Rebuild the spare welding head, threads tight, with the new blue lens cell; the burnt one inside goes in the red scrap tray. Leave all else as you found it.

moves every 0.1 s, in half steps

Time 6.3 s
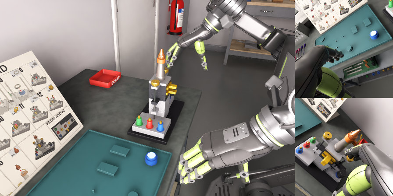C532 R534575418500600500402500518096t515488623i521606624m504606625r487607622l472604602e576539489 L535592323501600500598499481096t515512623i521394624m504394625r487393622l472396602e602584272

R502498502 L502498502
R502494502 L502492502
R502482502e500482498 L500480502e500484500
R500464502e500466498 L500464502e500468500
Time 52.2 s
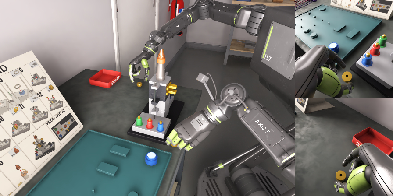C532 R492618479507588454401500485023t515520624i515573626m507544574r490540566l478539560e574550543 L525620381471588537579500561023t515479624i515427625m506456574r490460566l479461559e595596313

hold
hold
Lt500501500i500499500m500500501
Lt500508502i501490502m500499512
Lt500520501i504479501m499491532
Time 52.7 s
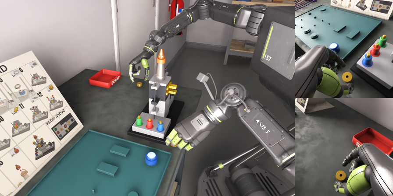C532 R492618479507588454401500485023t515520624i515573626m507544574r490540566l478539560e574550543 L524620381471588537579500561030t515484626i516421627m506457581r490460566l479461559e595596313

Lt500528499i504476500m498462547
Lt500525497i506478497m500439538
Li505487497
Li504494498m502469503
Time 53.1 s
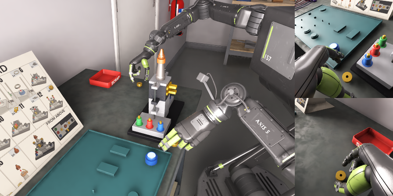C532 R492618479507588454401500485023t515520624i515573626m507544574r490540566l478539560e574550543 L524620381471588537579500561096t515511623i522397625m506399626r490460566l479461559e595596313

hold
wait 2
Rt500499501i500502501
Rt500493502i501510502m499501512
Rt500481502i502519501m498510532
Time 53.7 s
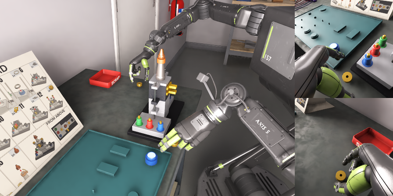C532 R492618479507588454401500485030t515516625i515580627m506543581r490540566l478539560e574550543 L524620381471588537579500561096t515512623i523398625m506394625r490460566l479461559e595596313

Rt500473499i505525499m497542547
Rt500475497i505522497m498555538
Ri507514497m502548520
Rm503529503
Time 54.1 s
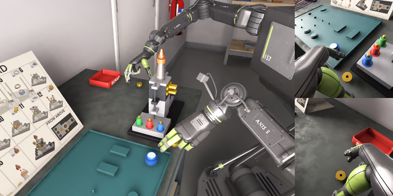C532 R492618479507588454401500485096t515489623i522604625m505598626r490540566l478539560e574550543 L524620381471588537579500561096t515512623i523398625m506394625r490460566l479461559e595596313

hold
hold
L500466500496510501500t500484501i500510500m500512500
L497434501490522499500e473458487
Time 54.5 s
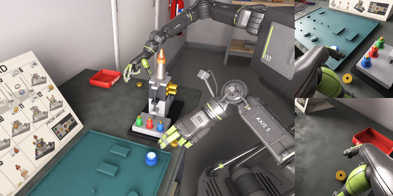C532 R492618479507588454401500485096t515488623i524604625m507606625r490540566l478539560e574550543 L524615381473589536582501557088t515504624i523403626m506400626r490460566l479461559e594595312

L495414503486528498500t500486501m500511500e462444488
L494406505484530497500t500489500i501509499m500512500e458442493
L491400508484532497500t500487500i501511500m500512500
L486402510486534498500t500488500i500512500m500512500
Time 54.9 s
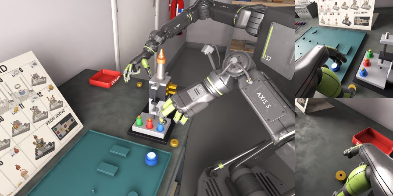C532 R492618479507588454401500485096t515488623i524604625m507606625r490540566l478539560e574550543 L522596382483594531593505537058t515488625i524416625m506415625r490460566l479461559e585583311

L481404513486532498500t500496500i500506500m500511500
L478406516484532497500t500498500i500505500m500505500
L472408523484532497500t500502500i500501500m500501500
L466410527486532498500t501496499i500503499m500501499
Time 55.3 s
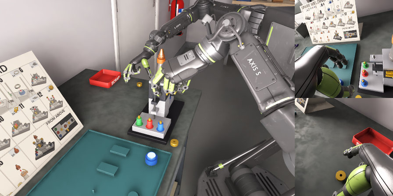C532 R492618479507588454401500485096t515488623i524604625m507606625r490540566l478539560e574550543 L517576386491597522599506513049t515485625i524421625m506421626r490460566l479461559e575570315

L464416535485532500500t500498500i500502500m500502500
L465422544484532499500t500495500i500503500m500504500
L469432557484532499500t500501500i500499500m500500501
L478444571485532500500t500501500i500501500m500501500e455440568
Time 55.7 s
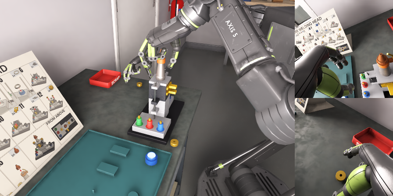C532 R492618479507588454401500485096t515488623i524604625m507606625r490540566l478539560e574550543 L510561397497599511599504488044t515482624i524423625m506423626r490460566l479461559e564557327

Re497494497 L495460582486532498500t500501500e464450568
L512472588486530498500i500501500
R501494496 L523484581487528500500
L523494566489524501500e486474544
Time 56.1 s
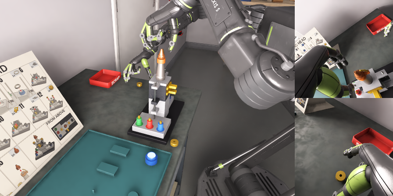C532 R492618479507588454401500485096t515488623i524604625m507606625r490540566l478539560e574549543 L512556414500600501594500466044t515483624i524424625m506424625r490460566l479461559e557548341

L516498536494514500500e496478520
Le498492508
hold
L503498497
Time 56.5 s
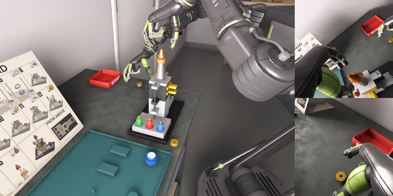C532 R492618479507588454401500485096t515488623i524604625m507606625r490540566l478539560e573549543 L513556417500600499593499462044t515483624i524424625m506424625r490460566l479461559e556545344

L503502497
L503516499
L503538499
L503556497
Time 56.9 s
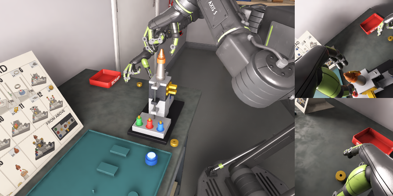C532 R492618479507588454401500485096t515488623i524604625m507606625r490540566l478539560e573549543 L513562417500600499593499463044t515483624i524424625m506424625r490460566l479461559e556548343

L501560496
L501554498
L503538499t500495500i500504500m500505500
L504522499
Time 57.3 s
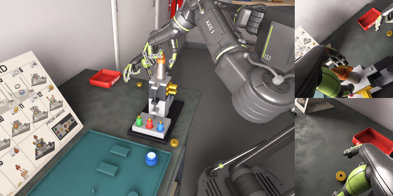C532 R492618479507588454401500485096t515488623i524604625m507606625r490540566l478539560e573549543 L513572417500600499593499462039t515481624i524426625m506426625r490460566l479461559e557556341

L503508499t500495500i500504500m500505500
Lt500496500i500504500m500505500
Lt500496500i500504500m500505500
Lt500496500i500504500m500505500
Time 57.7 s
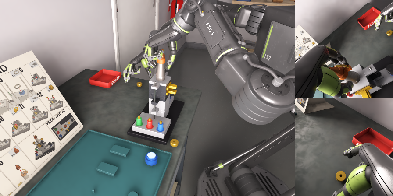C532 R492618479507588454401500485096t515488623i524604625m507606625r490540566l478539560e573549543 L513573417500600499593500463029t515475624i524431625m506433625r490460566l479461559e557556341

Lt500496500i500504500m500505500
Lt500495500i500504500m500505500
Lt500495500i500504500m500505500
Lt500495500i500504500m500505500
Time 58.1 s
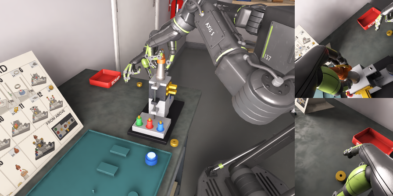C532 R492618479507588454401500485096t515488623i524604625m507606625r490540566l478539560e573549543 L513573417500600499593500463020t515471625i524436625m506437626r490460566l479461559e557556341

Lt500501500i500504501m500501500
Li500504500m500500499
Lt500496499i500501500m500503499
Lt500490498i499502498m500506498r500500499l500500499
Lt501486497i499504498m500507498r500500497l500500497
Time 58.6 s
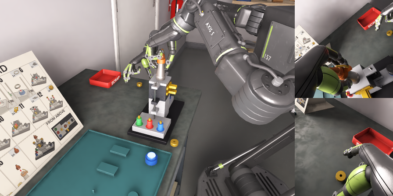C532 R492618479507588454401500485096t515488623i524604625m507606625r490540566l478539560e573549543 L513573417500600499593500462018t515471625i524438625m506438626r490460565l479461559e557556341

hold
Li499505499r500500497
L503490499m499507497r500500497l501499498
L503474499m499508497l501499498
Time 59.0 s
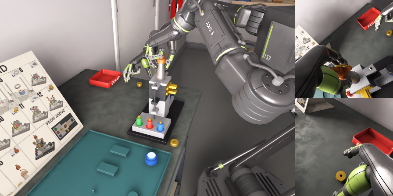C532 R492618479507588454401500485096t515488623i524604625m507606625r490540566l478539560e573549543 L513572417500600499593499462017t515470625i524438625m506438626r491460561l479460556e557556341

L501452498t501487496i499506498r500500497l501499498
L497434497502498501500t501486496r499500497l500500498
L473438493502496501500t501485495i499507498m500509496l500500498
L435466486500492500500r500499498l500500498
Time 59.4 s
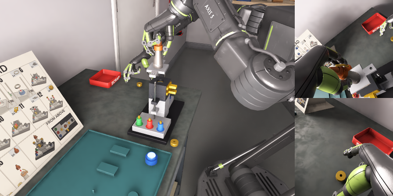C532 R492618479507588454401500485096t515488623i524604625m507606625r490540566l478539560e574549543 L508561417500600500593500465016t515470625i524438625m506439626r490460558l479460553e556550343

L411500482500490500500r500499498l500499498
L405524482500488500500e494496525
L411542484499488502500
L423556484499488502500r500499499l500499499
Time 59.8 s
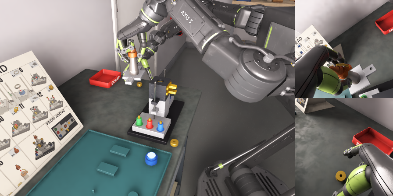C532 R492618479507588454401500485096t515488623i524604625m507606625r490540566l478539560e574550543 L488568413501600499596499473016t515469624i524438625m506439626r490459557l478459551e555549349

L437572486501490503500
L451586491501490503500
L463594492499488502500
L475598494499488502500
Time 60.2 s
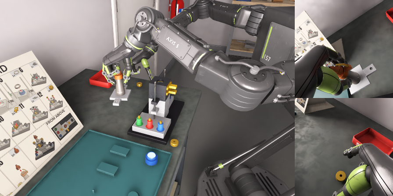C532 R492618479507588454401500485096t515488623i524604625m507606625r490540566l478539560e574549543 L478587412501600499598499480016t515469624i524438625m506439626r490458556l478458551e554557353

L484598497501490503500
L492596498501490503500e505546506
L497584497500490500500e506538506
L501566498e506532508
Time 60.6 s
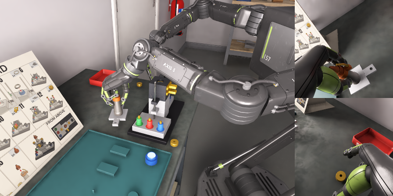C532 R492618479507588454401500485096t515488623i524604625m507606625r490540566l478539560e574549543 L476607411501600500599499487016t515469624i524438625m506439626r490458556l478458551e555567354

L503544499e505522506
L503524499
L503514497t500493498i500503499m500505498
L503506499t499500500i500501500m500501500
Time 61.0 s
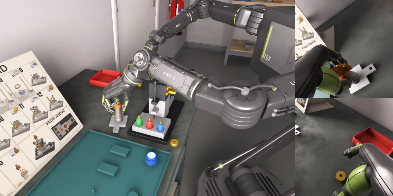C532 R492618479507588454401500485096t515488623i524604625m507606625r490540566l478539560e574549543 L476613412501600500599499487017t515471624i524438625m506439625r490458556l478458551e556571355

R503498499 L503504499t500502500i500497500m500497500
Lt500503500i500495500m500495500
Lt500509500i500489500m500487500r500501502l500501501
Lt500514499i500487500m500485500r500501506l501503503
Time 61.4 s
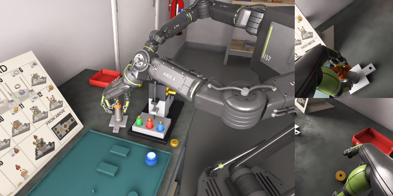C532 R492618479507588454401500485096t515488623i524604625m507606625r490540566l478539560e574549543 L476614412501600500599499487031t515477625i524430625m506431626r490459557l478458551e556571355

Lt500509500i500491500m500489500r500501505l500501504
Lt500504500m500496500l500501503
Lr500500502l500501505
Lt500499500r500500502
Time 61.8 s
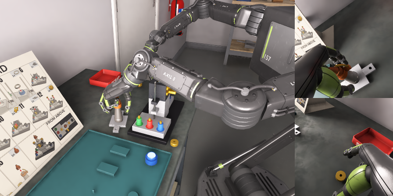C532 R492618479507588454401500485096t515488623i524604625m507606625r490540566l478539560e574549543 L476614412501600500599499487045t515483625i524424625m506423626r490459562l478461557e556571355

Ll501501504
Lr500500502
Lr500500502
hold
Lr500500502
R503480497504504501500 L503490499
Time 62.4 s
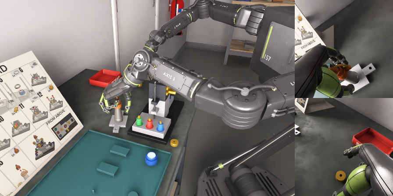C532 R492618479507588454401500485096t515488623i524604625m507606625r490540566l478539560e574549543 L476614412501600500599499487044t515483624i524424625m506424626r490459565l479461559e556571355

R504448495508508501500 L503476499
R506418489511512499500 L503458499
R507400483513514498500 L503442499
R510396474515516499500 L503432499
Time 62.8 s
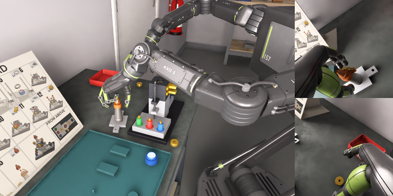C532 R493604477504591460400501493096t515488623i524604625m507606625r490540566l478539560e576544544 L476606412501600500599499487044t515483624i524424625m506424626r490459566l479461559e555568355

R514398462517516499500 L503426499
R519406447518516497500 L502422494502508501500
R523416434516516497500e466440462 L503416490505520497500
R529430421515516499500e459434449 L506414481508528496500
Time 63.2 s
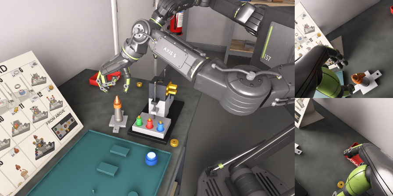C532 R496584468501596471400502506096t515488623i524604625m507606625r490540566l478539560e571533539 L476590411502600501598499481044t515483624i524424625m506424626r490459566l479461559e554560354

R535448410515516499500e454434435 L509414471508532496500
R537464403516514497500 L511420457507534498500
R538480399516514497500 L516430442509534497500
R539490397515516499500 L519444428509532497500e510478457
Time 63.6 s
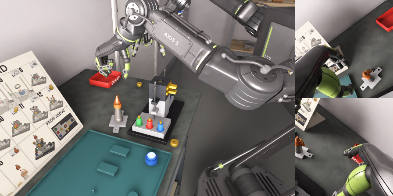C532 R504576448499598482402502518096t515488623i524604625m507606625r490540566l478539560e561520522 L478573403505600506590498457044t515483624i524424625m506424626r490459566l479461559e555553348

R539496397515516499500 L521460421508532496500
R539498397516516497500 L523474415508534496500
R538498399516516497500 L523488413508534496500
R535498404515514499500 L522494419507530498500
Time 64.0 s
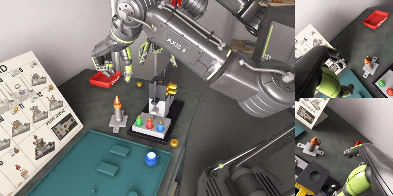C532 R511576427499600494405501530096t515488623i524604625m507606625r490540566l478539560e551510496 L482567385510599510577498436044t515483624i524424625m506424626r490459566l479461559e558551339

R530498417513512500500e492482386 L520498431505526497500
R524498443509508499500 L515498454503518497500
R512496476 L508496482
R503498499 L504496501500502500500
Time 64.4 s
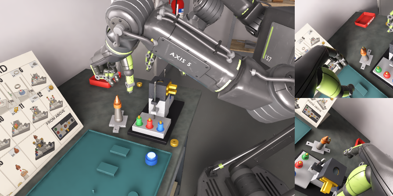C532 R516576414500600501407499536096t515488623i524604625m507606625r490540566l478539560e550507479 L485567374513598512568499427044t515483624i524424625m506424626r490459566l479461559e559551335

hold
hold
hold
R502512501499502502500
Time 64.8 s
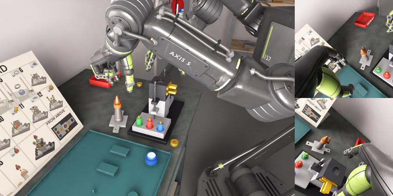C532 R516576414500600501407500536096t515488623i524604625m507606625r490540566l478539560e550508479 L485567374513598511568499426044t515483624i524424625m506424626r490459566l479461559e559551335

R501528503 L504498501
R501542504
R501546504
R502540501
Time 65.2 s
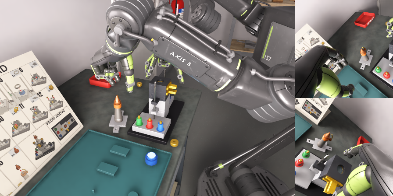C532 R516584414499600500407499537096t515488623i524604625m507606625r490540566l478539560e548511478 L485567374513598511568499426044t515483624i524424625m506424626r490459566l479461559e559551335

R504530501t500505501i500495500m500494500
R502516501t500511501i500488500m500488500
R501506503t500515501i500490500m500488500
Rt500513500i500504499m500488500
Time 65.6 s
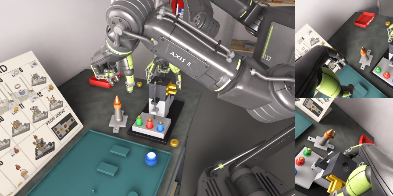C532 R516589415499600500407499537085t515496624i524596626m507597625r490540566l478539560e547513477 L485567374513598511568499426044t515483624i524424625m506424626r490459566l479461559e559551335

Rt500506502i500502501m500498501r500500499l500500499
R502498501t501526502i499489503m499488500r500500497l501501498
Rt503551494i498473503m499474497l501500497
Rt505568483i498465501m499465493r500500497l501501497
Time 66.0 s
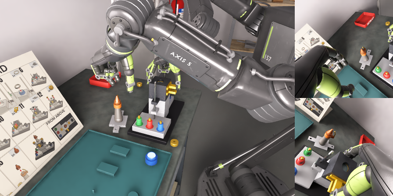C532 R516589414499600500407499537083t515499625i523598627m506596625r490540564l479539558e547513477 L485567374513598511568499427044t515483624i524424625m506424626r490459566l479461559e559551335

Rr500500497
Rt505567481m499465493r500500497l501500498
Rt505567481r500500497l500500498
Rr500500497l500500498
Rl500500498
